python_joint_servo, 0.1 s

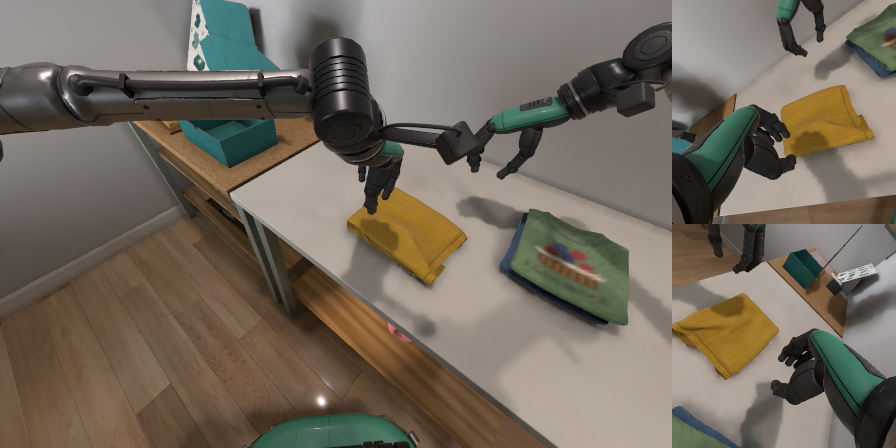R joints 70 66 -40 88 101 -82 -38, 548 -333 142, -3 1 -100, 56 83 -1, 31, tips 15 24 124, 21 70 125, 4 70 125, -12 71 121, -28 73 109. L joints 112 22 -92 109 69 -67 61, 470 -99 144, -1 -2 -100, -83 55 0, 29, tips 15 -26 124, 21 -69 125, 4 -71 125, -13 -71 122, -27 -73 109. Torso joints 180. Base. Camera 175 -6 421, 66 -5 -75, -6 -100 1
right.servo_j([1.221, 1.144, -0.702, 1.534, 1.756, -1.427, -0.671])
right.gripper.move(0.031)
right.move_thumb(0.015, 0.024, 0.124)
right.move_index(0.021, 0.070, 0.125)
right.move_middle(0.004, 0.070, 0.125)
right.move_ring(-0.012, 0.071, 0.121)
right.move_little(-0.028, 0.073, 0.109)
left.servo_j([1.962, 0.377, -1.604, 1.901, 1.202, -1.171, 1.057])
left.gripper.move(0.029)
left.move_thumb(0.015, -0.026, 0.124)
left.move_index(0.021, -0.069, 0.125)
left.move_middle(0.004, -0.071, 0.125)
left.move_ring(-0.013, -0.071, 0.122)
left.move_little(-0.027, -0.073, 0.109)
torso.move(0.180)
base.move(0.000, 0.000, 0.000)

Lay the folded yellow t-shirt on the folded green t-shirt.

right.servo_j([1.242, 1.083, -0.718, 1.502, 1.731, -1.435, -0.664])
right.gripper.move(0.032)
right.move_thumb(0.015, 0.023, 0.124)
right.move_middle(0.005, 0.070, 0.125)
right.move_ring(-0.013, 0.072, 0.121)
left.servo_j([1.957, 0.351, -1.615, 1.883, 1.164, -1.219, 1.181])
left.gripper.move(0.031)
left.move_thumb(0.015, -0.024, 0.125)
left.move_index(0.021, -0.070, 0.126)
left.move_ring(-0.013, -0.072, 0.122)
